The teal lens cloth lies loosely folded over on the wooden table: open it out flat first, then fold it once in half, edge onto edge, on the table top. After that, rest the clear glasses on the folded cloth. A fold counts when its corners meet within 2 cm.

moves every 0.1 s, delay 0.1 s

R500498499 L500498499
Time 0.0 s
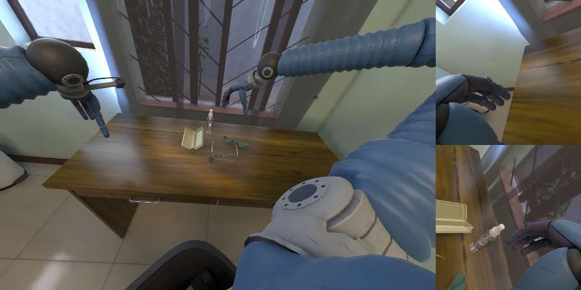C542 R531579406500600500431500572116t515473639i523611642m506611642r489611637e646487326 L409577355500600500569500428116t515527639i523389642m506389642r490388637e345547245

R500498499 L500499499
hold
R500499498e499500506 L500499498e501499501
Re499498508 Le502497500
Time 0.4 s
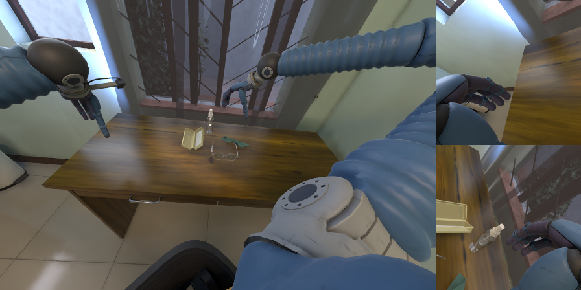C542 R531579406500600500431500572116t515473639i523611642m506611642r489611637e646487326 L409577355500600500569500428116t515527639i523389642m506389642r490388637e345547245

Re500496509 L500498498e502495500
Re499496510 Le502496500
R500499499e499496510 L500500499e502495499
Re500496511 Le503494499
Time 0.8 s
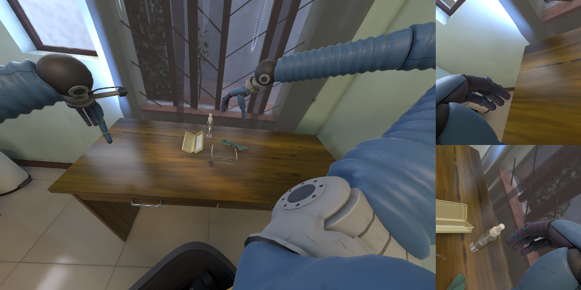C541 R529584407500600500431500572116t515473639i523611642m506611642r489611637e645490329 L407582356500600500569500428116t515527639i523389642m506389642r490388637e344550245

Re500496512 Le503492499
Re501495512 Le503491498
Re501495513 L500500498e503491498
Re501496513 Le503490498
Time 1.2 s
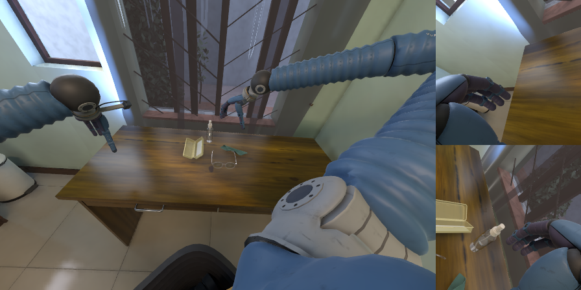C540 R527592409500600500431500572116t515473639i523611642m506611642r489611637e643494334 L405590358500600500569500428116t515527639i523389642m506389642r490388637e342554245

Re501496513 Le504491499
Re501497513 Le504491499
Re501497513 Le504489499
Re501498513 Le504489499
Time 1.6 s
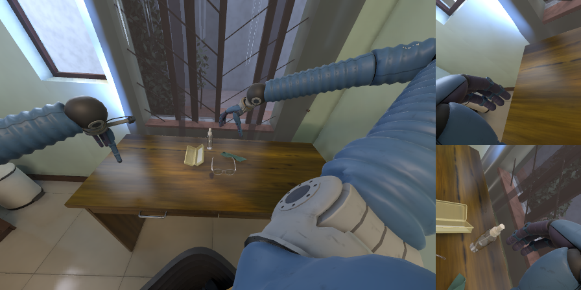C538 R524601412500600500431500572116t515473639i523611642m506611642r489611637e641501341 L402600360500600500569500428116t515527639i523389642m506389642r490388637e341558246

Re501498512 Le504489499
Re501498511 Le504490500
Re501499511 Le504491500
Re501499511 Le504490500
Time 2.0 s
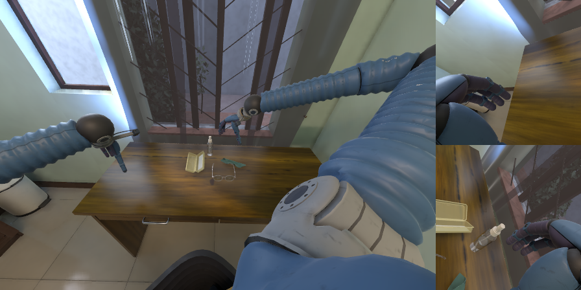C537 R522611413500600500430500572116t515473639i523611642m506611642r489611637e640508347 L400609362500600500569500428116t515527639i523389642m506389642r490388637e340562246

Re501498511 Le504489500
Re500498510 Le504489500
Re500498509 Le504490501
Re500499509 L500498498e504491501
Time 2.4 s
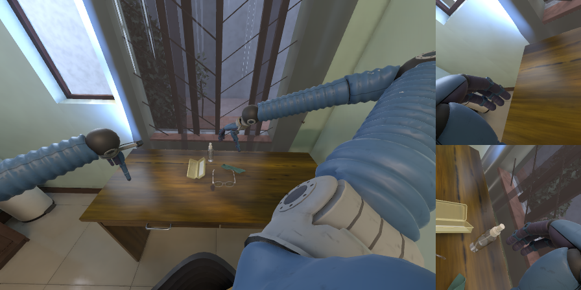C537 R521621415500600500430500572116t515473639i523611642m506611642r489611637e639516352 L399619364500600500569500428116t515527639i523389642m506389642r490388637e340567246

Re500498509 Le504490501
R500497499e499496509 L500497499e504488501
Re499497509 Le504489502
Re499498507 Le504491502
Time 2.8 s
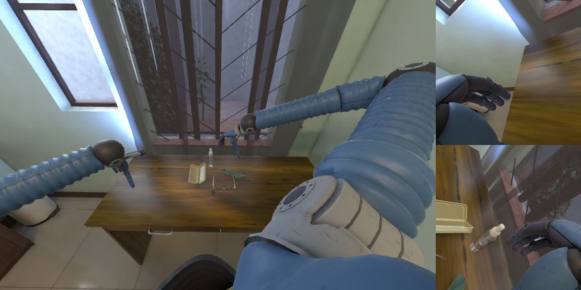C536 R520630416500600500430500572116t515473639i523611642m506611642r489611637e638523356 L398628364500600500569500428116t515527639i523389642m506389642r490388637e340572247

R500498498e499499506 Le503494502
Re499500505 Le503496502
hold
Re499501503 Le502497503
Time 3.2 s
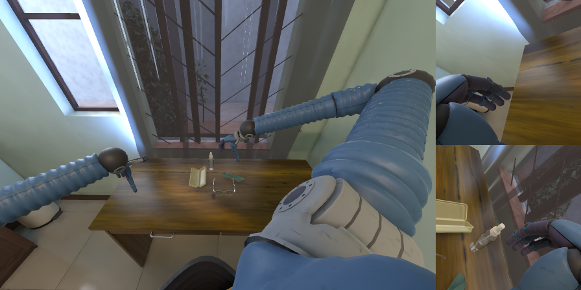C536 R519637416500600500430500572116t515473639i523611642m506611642r489611637e638527358 L397635365500600500569500428116t515527639i523389642m506389642r490388637e340575247

R500498498e499501503 L500498498e502498503
hold
hold
hold
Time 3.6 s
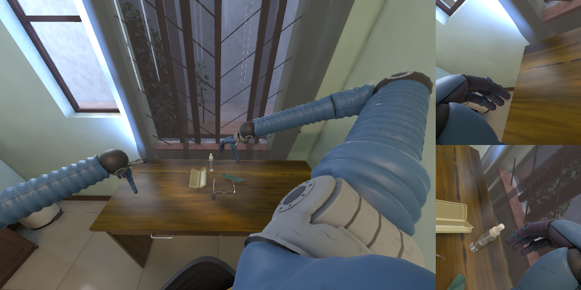C536 R519638416500600500430500572116t515473639i523611642m506611642r489612637e637528359 L397636365500600500569500428116t515527639i523389642m506389642r490388637e340575247

hold
L500497499
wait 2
Li499500500m499510500r500503500
Li496500500m498539492r499524498
Li493500500m499564468r500565479
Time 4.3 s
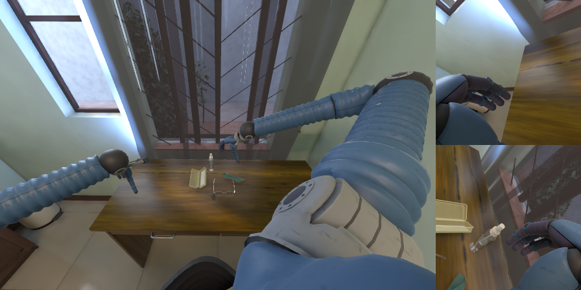C536 R519638416500600500430500572116t515473639i523611642m506611642r489611637e637528359 L397636365500600500569500428116t515527639i523389642m506391642r490389637e340575247

Li493500500m501562444r501573449
Li496500500m503536454r502552441
Lm502512475r501516458
Lm500502491r501503485
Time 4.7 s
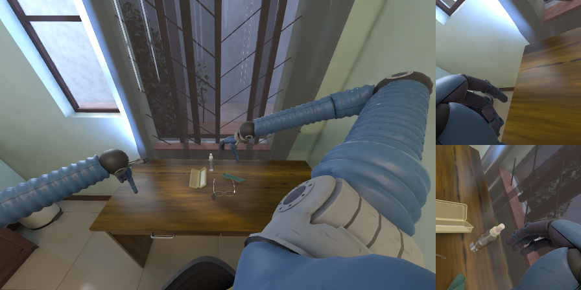C536 R519638416500600500430500572116t515473639i523611642m506611642r489611637e637528359 L397636365500600500569500428086t515527639i515389642m506463591r490467591e340575247

Lm500501493r501500492
hold
Ri498500500m499490500r500497500
Ri496500500m498457491r499476498
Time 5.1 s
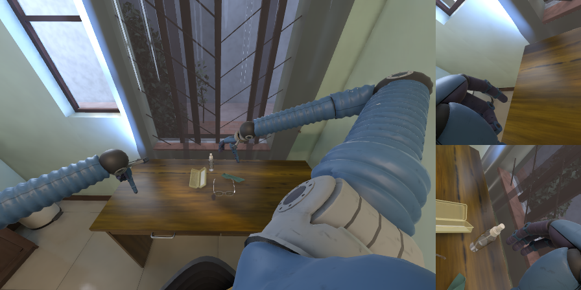C536 R519638416500600500430500572116t515473639i523611642m506611642r489611637e637528359 L397636365500600500569500428085t515527639i515389642m506466581r491469572e340575247

Ri494500500m499433466r500435479
Ri494500500m501439450r501427449
Rm501467455r502448441
Rm501491474r502482459
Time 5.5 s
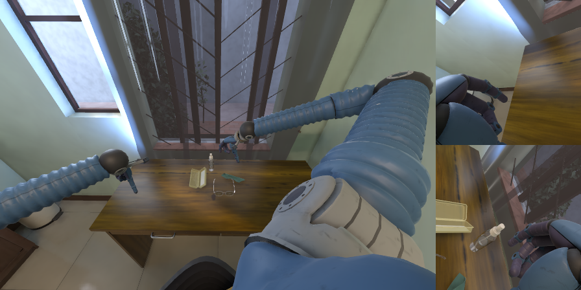C536 R519638416500600500430500572090t515473639i517611642m505545611r489548616e637528359 L397636365500600500569500428085t515527639i515389642m506466580r492469571e340575247

Rm501497487
Rm501499492r501500493
Rt500502501i500498500r500501495
R501500497500503500500t500505502i500494500m500500498r500501496
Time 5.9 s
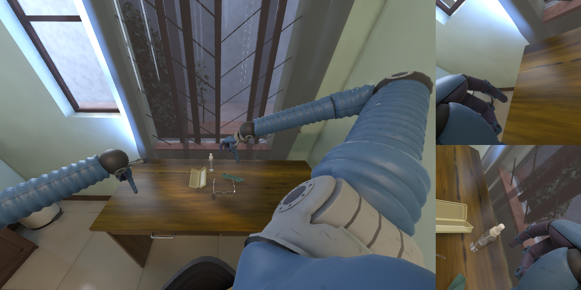C536 R519638416500600500430500572085t515473639i515611642m506534582r491531575e637528359 L397636365500600500569500428085t515527639i515389642m506466580r492469571e340575247

R502502494500506500500t500508502i500491500
R503504491500509500500t500510502i500490500
R503506489500512500500t500510502i500490500
R505508488500515500500t500508502i500489500
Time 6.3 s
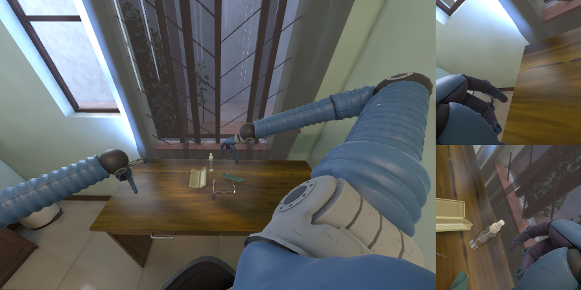C536 R520640415500600499436500577072t515481641i515602642m506534580r491532571e638529358 L397636365500600500569500428085t515527639i515389642m506466580r492469571e340575247

R506510486500517499500t500510500i500489500
R506510485500518499500i500489500
R505510485500518500500i500489500
R506510486500518500500t500505500i500489500
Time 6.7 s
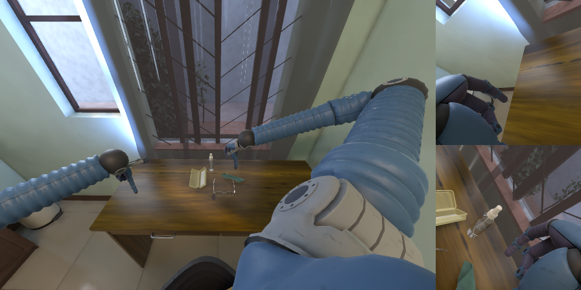C536 R522644410500600499457501590053t515493642i515588642m506534580r491532571e638533359 L397636365500600500569500428085t515527639i515389642m506466580r492469571e340575247

R506510486500517500500t500507499i500489500
R506511485500517499500t500510499i500489500
R505511485499518499500t500507501i500489500
R506511485499518499500t500508501i500489500
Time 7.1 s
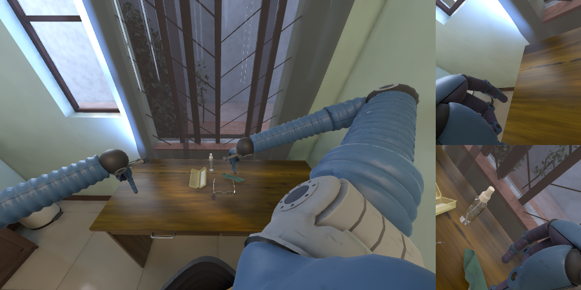C536 R525650404499600499482501598040t515499643i515574642m506534580r491532571e637538361 L397636365500600500569500428085t515527639i515389642m506466580r492469571e340575247

R506511485500518500500t500509501i500489500
R506510485500518500500t500511501i500495500
R506510486500518499500t499512501i500496500
R505510486499517499500t499512501
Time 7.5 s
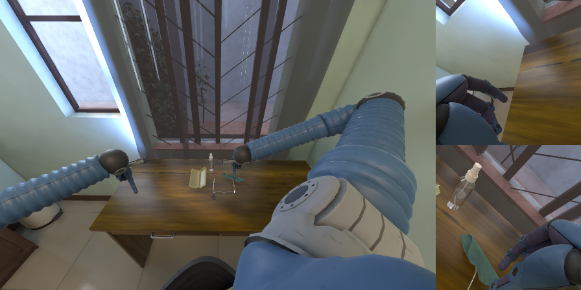C536 R527655398499600498509502600025t516508644i515561642m506535580r491532571e636544364 L397636365500600500569500428085t515527639i515389642m506466580r492469571e340575247

R505509487499516499500t499508501i500499500
R504507489500513500500t499503500i500495498m500499499r500500498
R503506491500510500500t499500500i499500500m500499501r500500499
R502503493500507499500t499503499
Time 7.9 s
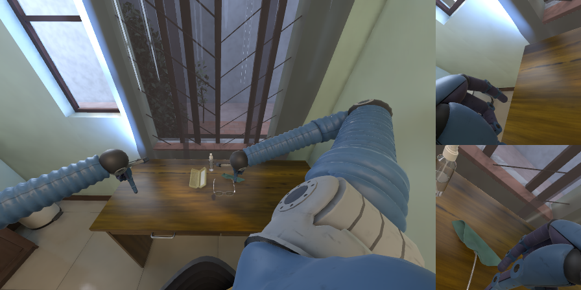C536 R530660393499600498532503595016t516517645i515560642m506536580r491532571e634551366 L397636365500600500569500428085t515527639i515389642m506466580r492469571e340575247

R502501495500504499500i500502501r500500501
R501499498500502500500
Rt498505500
R500498499i500495498m500498499r500500499
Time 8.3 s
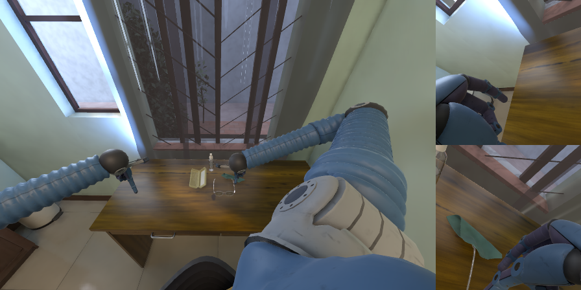C536 R530661392499600498539503592014t516519644i515560642m506536580r491532570e633553367 L397636365500600500569500428085t515527639i515389642m506466580r492469571e340575247

Rt499502500i500499500m500498500r500499500
Rt499502500i500498499r500499500
Rt499504500i500498499m501499498r500501498
R500497498t499501500i500501500m500499501r500501500
R500497497t499502500i500499500m500499500
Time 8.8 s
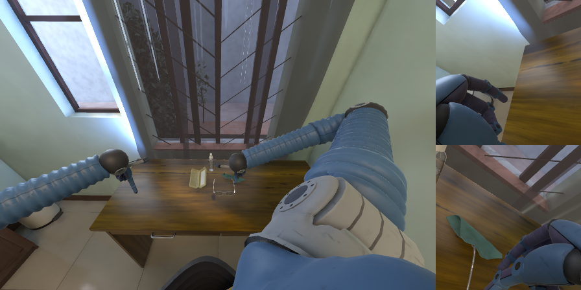C536 R530661392499600497539503592010t516522645i516557641m506535579r491532569e633553367 L397636365500600500569500428085t515527639i515389642m506466580r492469571e340575247

Rt499503500i500498500m500499498r500500499
Rm501500496r500500496
Rt499501500i500502501m500499501r500500501
Rt499500499m500499502
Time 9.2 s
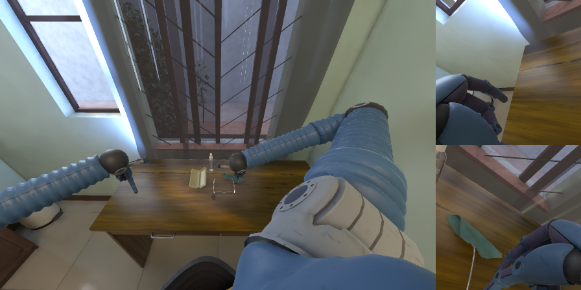C536 R530661391499600498539503592008t516523645i516556641m506536578r491532567e633553367 L397636365500600500569500428085t515527639i515389642m506466580r492469571e340575247

R501499502500499500500t499502499i500499501m500499503
R503503510500496500500t499505499i499496500
R505509519500493500500t498505499i499495500
R507514527500490500500t498505499i499495500
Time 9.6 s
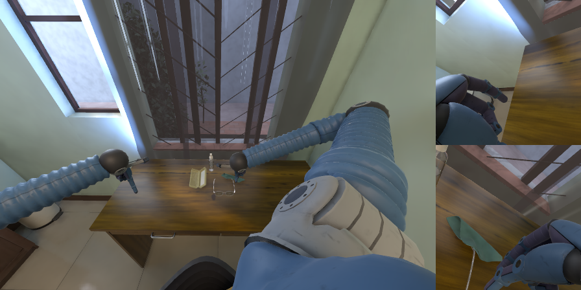C536 R531662394499600497535503594004t517527644i515556642m506536580r491532571e633552367 L397636365500600500569500428085t515527639i515389642m506466580r492469571e340575247

R508516532500488500500t499501499i500499499
R508516532500487500500t500504499i501495498m500499499r500500498
R507516527501489500500t499501499i500498500m500499501r500499500
R505516518501493501500t499501499i500499500
